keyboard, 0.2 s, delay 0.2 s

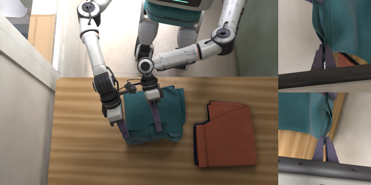R -51 986 87, 25 78 -58, 12 -62 -78, 7. L 80 988 108, 21 43 -88, -7 90 43, 5. Base. Camera 1193, 0 97 25, 100 0 0

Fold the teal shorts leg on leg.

R> a4 f5 w28 i3 q1 j1 L> a5 f5 w29 i2 x1
